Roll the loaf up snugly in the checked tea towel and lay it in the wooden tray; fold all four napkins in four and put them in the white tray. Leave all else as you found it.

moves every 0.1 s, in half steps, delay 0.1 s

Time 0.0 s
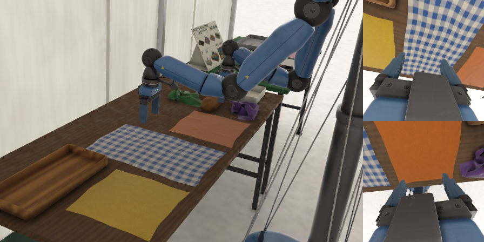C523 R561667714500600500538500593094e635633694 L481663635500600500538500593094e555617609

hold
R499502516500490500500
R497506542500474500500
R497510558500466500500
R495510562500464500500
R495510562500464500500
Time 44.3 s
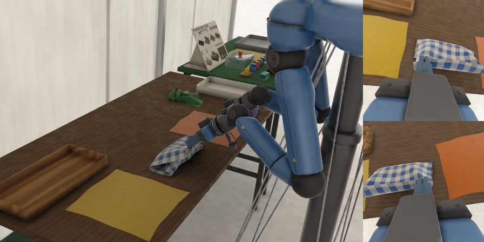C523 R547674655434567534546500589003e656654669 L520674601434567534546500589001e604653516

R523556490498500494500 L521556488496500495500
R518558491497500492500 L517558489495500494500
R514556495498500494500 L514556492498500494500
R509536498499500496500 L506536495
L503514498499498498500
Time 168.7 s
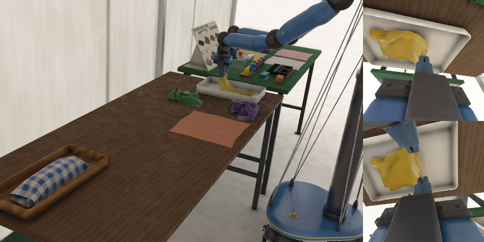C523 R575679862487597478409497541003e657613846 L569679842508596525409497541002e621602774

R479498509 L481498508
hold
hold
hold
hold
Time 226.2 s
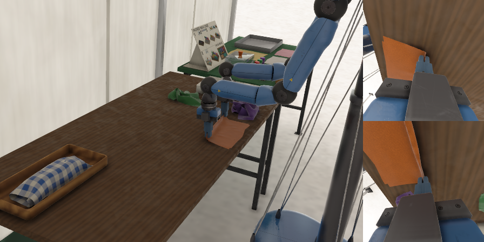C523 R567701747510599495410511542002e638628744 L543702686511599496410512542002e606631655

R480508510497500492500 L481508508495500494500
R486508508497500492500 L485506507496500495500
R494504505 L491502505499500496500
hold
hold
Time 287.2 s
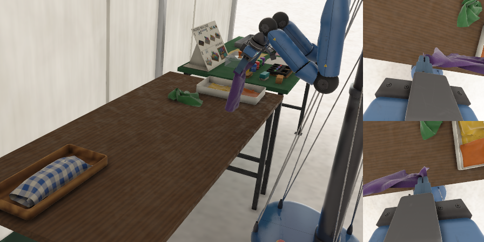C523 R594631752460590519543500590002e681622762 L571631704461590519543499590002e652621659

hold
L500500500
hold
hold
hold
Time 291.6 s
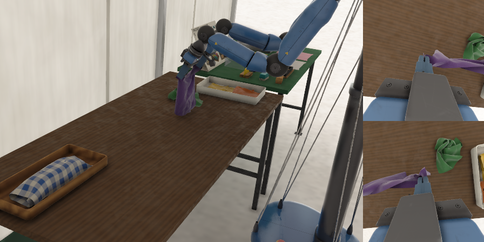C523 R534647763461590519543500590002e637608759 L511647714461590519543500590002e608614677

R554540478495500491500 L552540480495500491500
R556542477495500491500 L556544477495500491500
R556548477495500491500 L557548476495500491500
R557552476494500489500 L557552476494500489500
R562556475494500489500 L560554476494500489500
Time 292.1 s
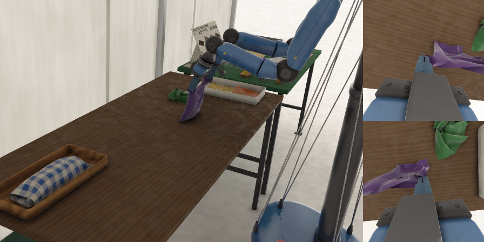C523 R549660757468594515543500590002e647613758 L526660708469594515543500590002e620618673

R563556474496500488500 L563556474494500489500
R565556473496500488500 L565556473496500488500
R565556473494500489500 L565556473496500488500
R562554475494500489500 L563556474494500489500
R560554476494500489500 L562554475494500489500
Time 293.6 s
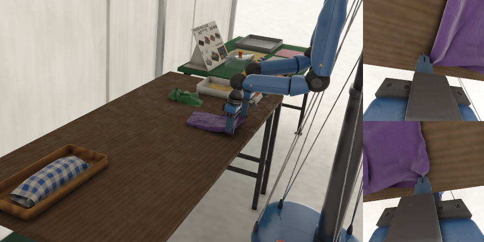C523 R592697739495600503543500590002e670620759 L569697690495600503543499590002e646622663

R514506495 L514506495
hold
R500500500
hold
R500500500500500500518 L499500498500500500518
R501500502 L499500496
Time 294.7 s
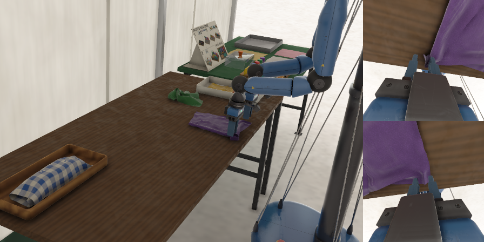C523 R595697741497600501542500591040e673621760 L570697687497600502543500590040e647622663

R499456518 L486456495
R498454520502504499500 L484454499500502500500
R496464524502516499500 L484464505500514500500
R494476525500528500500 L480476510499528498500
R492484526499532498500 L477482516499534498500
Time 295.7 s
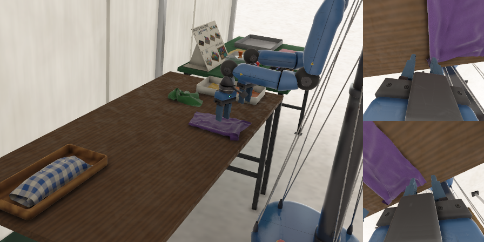C523 R591683755499600501577500564040e671621762 L557683695499600501577500564040e633621668

R480492536499534498500 L456492544499534498500
R478494537499534498500 L452492550500534500500
R477494538499534498500 L449494555500532500500
R478496537500530497500 L452496555499530498500
R486498524500518500500 L471498535500520500500
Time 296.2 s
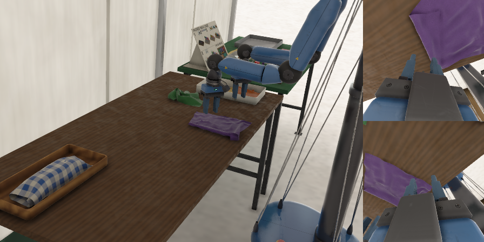C523 R585681765501600500593499537040e664619764 L544681709501600500593499536040e616617676

L490498510
L502498499
hold
hold
hold
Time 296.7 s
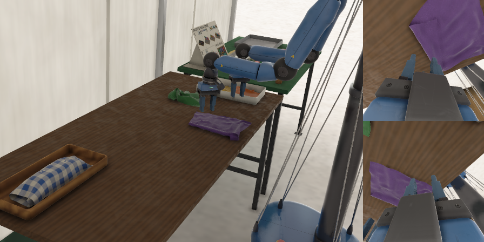C523 R584681766500600500594500534040e664619764 L543681710500600500594500534040e615617677

hold
R497502500
hold
hold
hold
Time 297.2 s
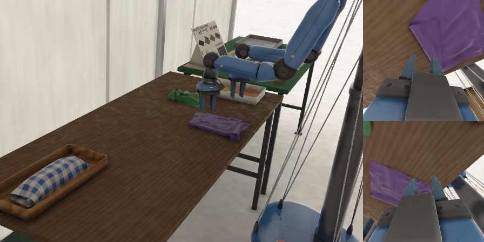C523 R584681766500600500594500534040e664619764 L542681710500600500594499534040e615617677

R490510487500512500500 L509512505500516500500
R479522476500522500500 L517526512500530500500
R475528471500524500500 L519532515498536501500
R476526473500524500500 L518528514498536501500
R478524474500526500500 L519526511500536500500
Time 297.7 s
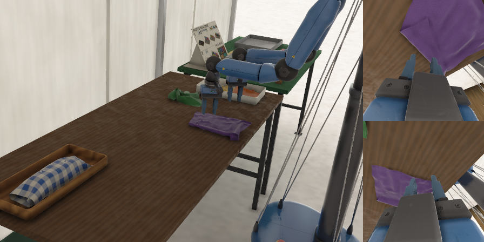C523 R579687760500600500599500517040e658618763 L546687713500600499600500509040e617617677

R482522476500526500500 L517522509500536500500
R482520481501524502500 L516520508500536500500
R482518481501524502500 L515518506500534500500
R485518484500522500500 L512516506501534502500
R485516487500520500500 L511514504500534500497
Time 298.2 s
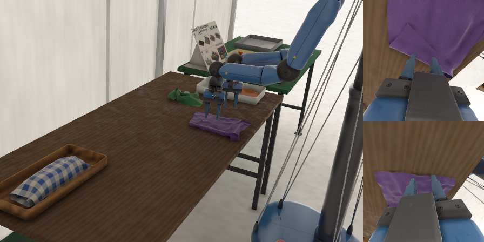C523 R574693754500600501600500494040e651615761 L550693715500600500597500475040e619618677

R486516485498520501500 L510514503500534500500
R487514487498520501500 L510512503500534500500
R489514489500518500500 L510512503500534500500
R490512490500518500503 L508510501500532500500
R491510492500518500500 L506508501500532500500
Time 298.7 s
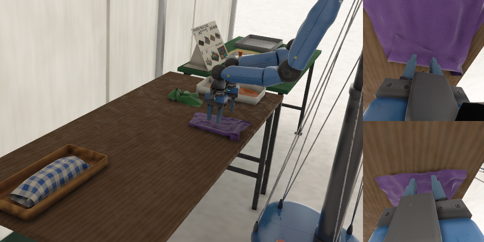C523 R570697751500600500597500475040e645613759 L553696716500600500584500445037e620618677

R492510493500518500500 L506506501500532500500
L503502500500520500500
R499500498500504500500
hold
hold
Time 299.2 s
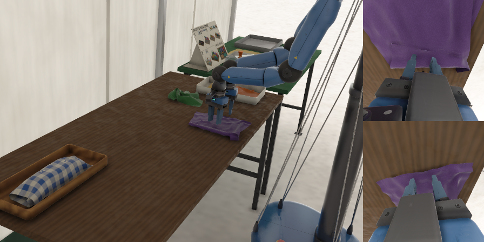C523 R569698750501600500594500467043e643611759 L553697716500600500574500433037e621618677

hold
hold
R500512500 L502514499
R500524500 L500528497502500499500
R499528498498498501500 L498532497
R499526498 L496528498
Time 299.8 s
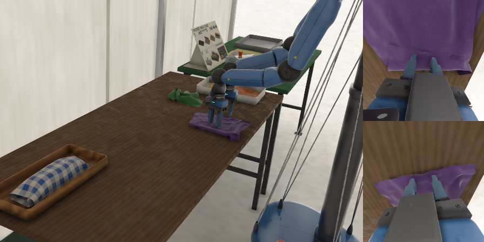C523 R569703750500600500594500467043e641610758 L553702715500600500574500433037e619618678

R500520500 L499520498
R500510500 L500510500
R500504500501500502497 L501506502500500500497
R502504499 L501504502500500500496
R502504499 L502502499500500500508
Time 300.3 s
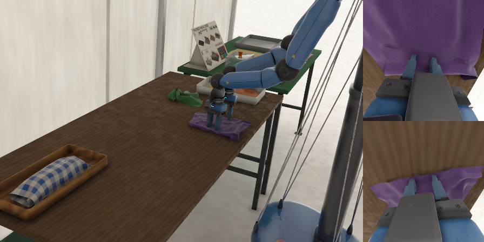C523 R569706750500600500595500467042e639609758 L553706715500600500574500433037e618617679

hold
hold
L500502500500500500493
hold
L500502500500500500490
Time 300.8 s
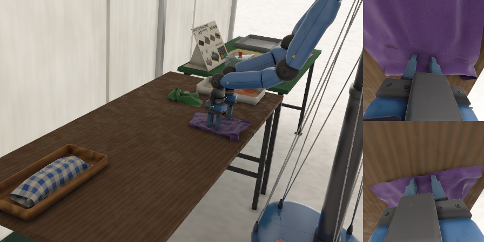C523 R569706750500600500595500468040e639609758 L553706715500600500574500433027e618617679

R500504500500500500503
L500502500500500500494
hold
hold
hold
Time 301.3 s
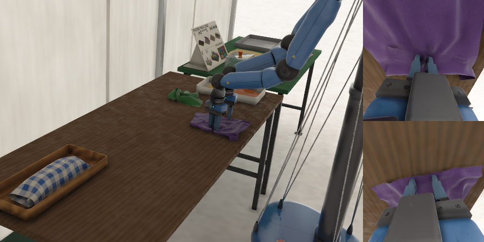C523 R569706750500600500595500468043e638609758 L553706715500600500574500433019e618617679

R503504500500500500497 L500502500500500500492
hold
L500502500500500500503
R503504500500500500496
R503504500500500500509 L500502500500500500496
hold
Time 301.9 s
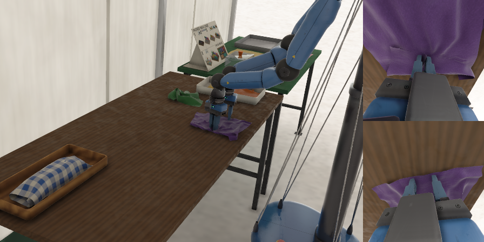C523 R569706750500600500595500468040e639609758 L553706715500600501574500433012e618617679

L500502500500500500496
hold
hold
L500502500500500500503
L500502500500500500495
hold
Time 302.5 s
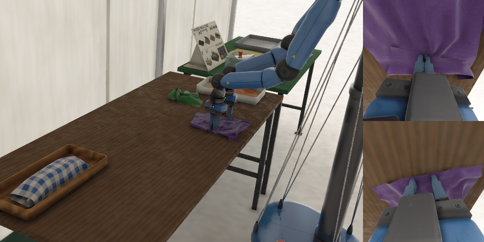C523 R569706750500600500595500468042e639609758 L553706715500600501574501433008e618617679

hold
hold
hold
hold
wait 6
L498488497506498495500
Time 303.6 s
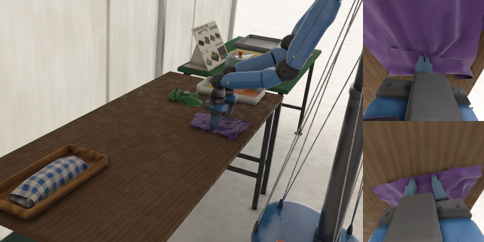C523 R569706750500600500595500468042e639609758 L553706715500600501574501433002e618617679

L496474495512494493500
L494468492517494492500
L494470489518494494500
L493472488524490492500
L493474488529488488500
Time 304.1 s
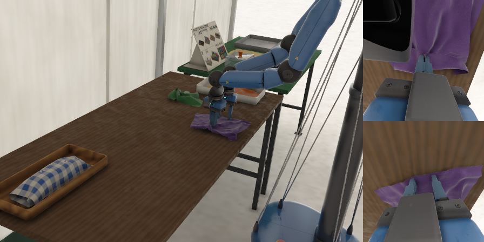C523 R569706750500600500595500468042e639609758 L552698713506598518579506439002e620618674

L489474483531488488500
L487476480530488490500
L488480479530488490500
L487484477530488490500
R504504502500500500500 L486488475530486490500
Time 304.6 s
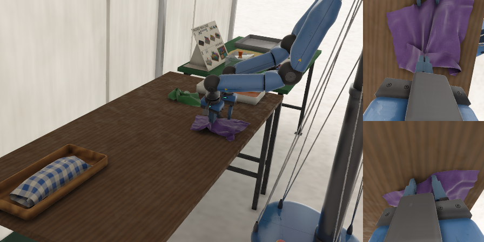C523 R569706749500600500595500467042e639609758 L550692708513587547586514451002e618618668

L483492475527486489500
L483496475524486489500
L485496474524486489500
L485500474525486486500
L485500474523486487500
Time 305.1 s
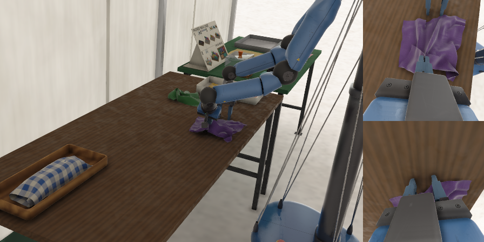C523 R569706750500600500595500467042e639609758 L545691701514571569593514467002e610616663

L492500483514492492500
hold
hold
hold
hold
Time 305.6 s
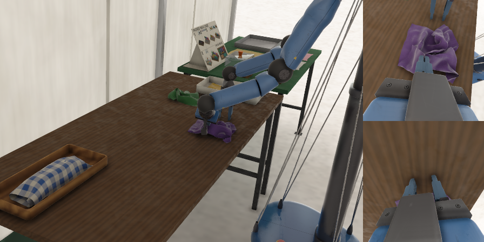C523 R569706750500600500595500467042e639609758 L544691699514566574595513471002e606614661

R501488502 L500500500500500500518
R502472503 L499500498500500500538
R500464503 L498500497
R501466502 L497498492
R503464500 L494484482
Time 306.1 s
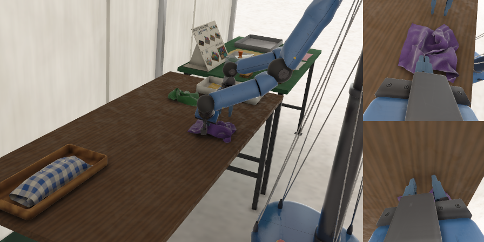C523 R569699750499600500595501468042e644612759 L544691698514566574595513471017e606614661

R504464499 L491470472
R505466496 L488462469
R506470495500502500500 L488460471498498501500
R508478497500510500500 L491468482489492499500
R506482495500520500497 L495480494478484497500
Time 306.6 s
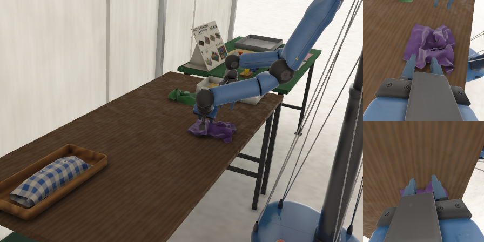C523 R571691749499600500593501464042e649614759 L541682691512569572596511473040e609615660

R505486494499524498500 L494484499472480496500
R505488491499524498500 L494484499472480496500
R503488488500524500500 L493484501474480495500
R505488486500524500500 L491488502474480495500
R505488484500524500500 L490488503472480496500
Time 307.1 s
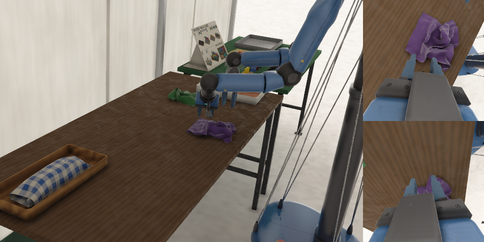C523 R572687747500600500583500444039e650615758 L539678691503585553600503491040e617618663

R502490480500524500500 L491488507472480496500
R501492479500524500500 L490490510472480496500
R503492478500526500497 L490490513472480496500
R504492476500524500500 L491490517474480495500
R502494473500524500500 L492492519474480495500
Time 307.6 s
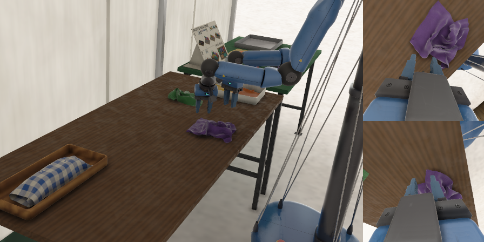C523 R573685741500600500567500426036e651615756 L536675694498596528599499510040e617618668

R501496472500524500500 L493494523472480496500
R502496470500524500500 L492494529472480496500
R503498468500524500500 L493496533472480496500
R502498470499522498497 L496498534475482497500
R501498482499514498497 L497498522486490498500
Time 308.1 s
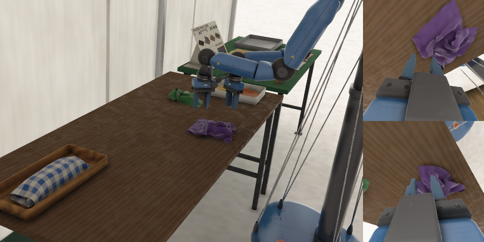C523 R573684732500600500548500412036e650614754 L534674702499600502596500529040e611615675

R501500494500504500497
R502500499500500500497
R502498499500500500497 L502500499500500500500
R500498500
hold
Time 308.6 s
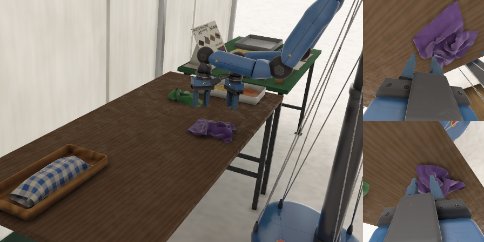C523 R574684731500600500546500411033e649614753 L534674703499600500595501530040e610615676

hold
hold
R500502500
R500510500e501512502 L502510499e500510500
R502524499e503528500 L502526499e500526500
R502538499e503538500 L500538500e500538500
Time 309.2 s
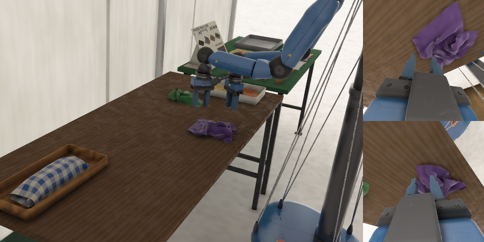C523 R573686732500600500547500411033e649617753 L534676703499600500595501530040e610618676

R500544500e500542500 L498542501e498540501
R498540501e500542500 L500538500e500540500
R500526500e501532502 L500526500e500532500
hold
hold
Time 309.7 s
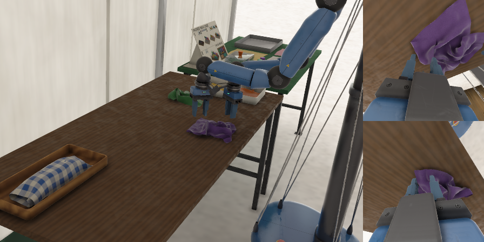C523 R573695732500600500547500411033e650625753 L534685703499600500595501530040e610626676

hold
R500500500
hold
R499506498
R499522498
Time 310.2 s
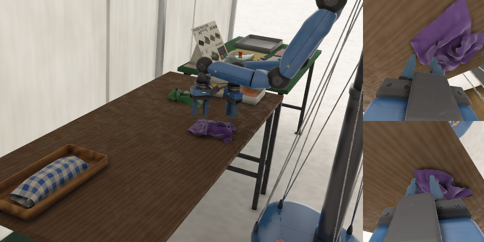C523 R573695732500600500547500411033e649625753 L534685703499600500595501530040e610626676

R498536497
R496540495
R498536494
R500524497
R500512500500500503500
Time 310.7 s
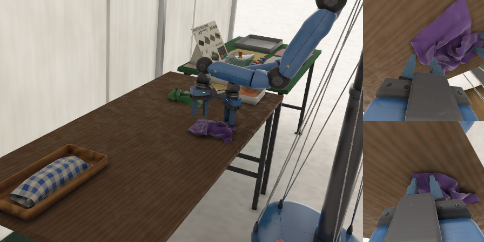C523 R573705730501600500547500411033e646623752 L534685703499600500595501530040e610626676

R498506501
R500504500500500500500
hold
R501504502500500500490
R502504499500500500490
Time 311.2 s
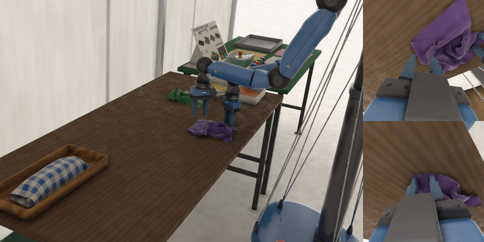C523 R573706730500600500547500411033e646623752 L534685703499600500595501530040e610626676

R503504498500500500490
R503504498500500500490
R503504498500500500490
R505504496
R505504496500500500491
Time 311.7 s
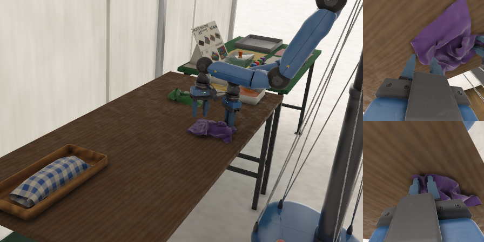C523 R573706730499600500547500411013e646624752 L534685703499600500595501530040e610626676

R503504498
R503504498500500500495
R503504498500500500495
R503504498
hold
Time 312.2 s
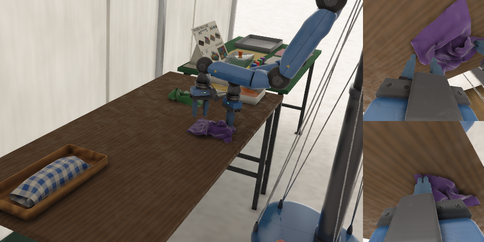C523 R573706729499600500546500411002e647624752 L534685703499600500595501530040e610626676

hold
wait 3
R507492502 L499502508500490500500
R510480503 L498502517500480500500
R511474504 L498502520502478499500
R516478508 L500504520502478499500
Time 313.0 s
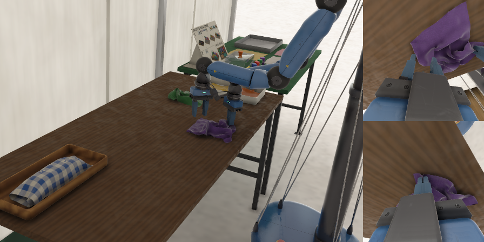C523 R575703729499600500546500411002e650625753 L534685705500600500592501539040e609626677

R524482514501494502500 L503506523500476500500
R530486520502488503500 L504506528500478500500
R541490527504486505500 L504506528500478500500
R547492532504486505500 L505506529500476500500
R549492533502486506500 L506506531500476500500
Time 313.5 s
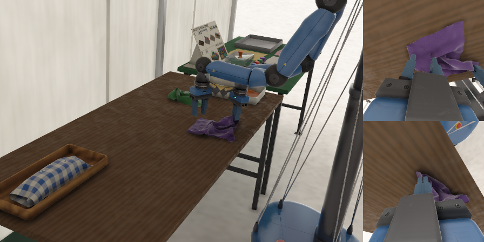C523 R583699735496600502554504416002e663630757 L534687712500600500581500559040e607624680

R544492531503486508500 L506506531500474500497
R535496526505488506500 L509510534500474500500
R522498518504488505500 L508512537502474499500
R509498508 L509512541502474499500
L510510543500472500500
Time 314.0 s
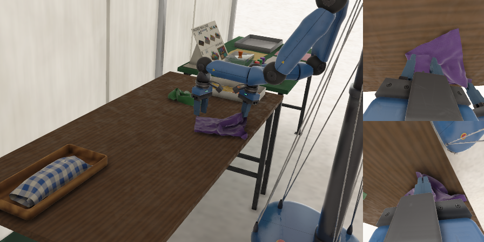C523 R592697742490599504563509423002e675632761 L536690722501600500564500577040e606623685

L514512545500472500500
L516514546501474502500
L515514549501474502497
L516514546500476500500
L509508528500484500500
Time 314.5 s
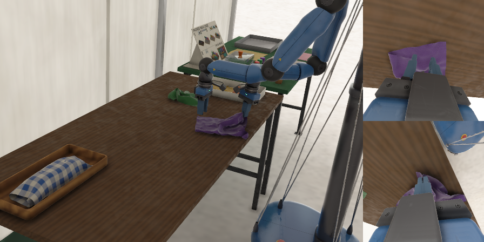C523 R592697741490599504563509423002e675632761 L540694735500600500542500591034e605621691

L503502510
hold
hold
L499512506500492500500
L500526513500484500500
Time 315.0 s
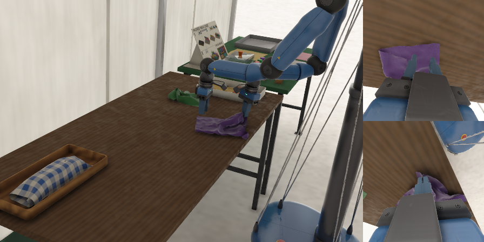C523 R592697741490599504563509423002e675632761 L541695737500600500537500593034e604620692

L499530516500480500500
L499528516500478500500
L499528516500478500500
L498526514500482500500
L499518508500490500500
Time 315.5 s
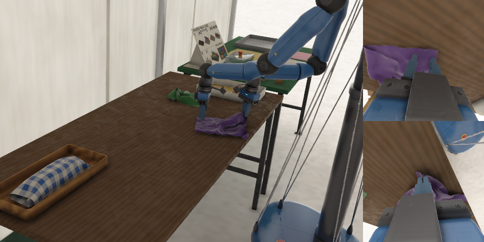C523 R592697742490599504563509423002e675632761 L541703741500600500518500598034e599615697

L500510503
L501508502
L500504500
L502504499
L502504499502500499490
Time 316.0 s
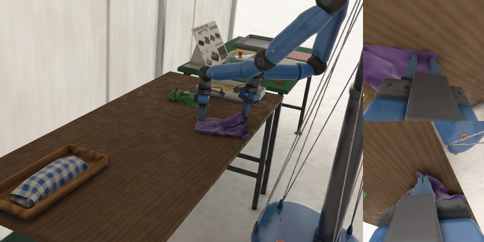C523 R592697741490599504563509423002e675632761 L540706742500600500515500599034e598614698

R500500500 L500504497500500500490
L502504496500500500490
L501504494
L501504494500500500490
L501504494500500500490
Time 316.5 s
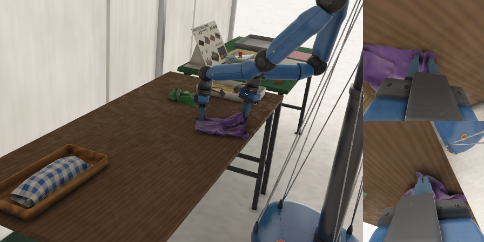C523 R592697741490599504563509423002e675632761 L540706742500600501515499599024e599615698

L501504494499500498490
L501504492499500498490
hold
L501504494500500500493
L502504493500500500493
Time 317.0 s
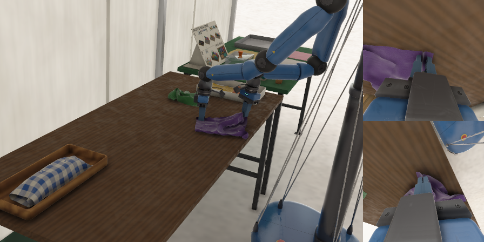C523 R592697741490599504563509423002e675632761 L540706741500600500515500599007e599615697

hold
L502504496499500498495
hold
hold
hold
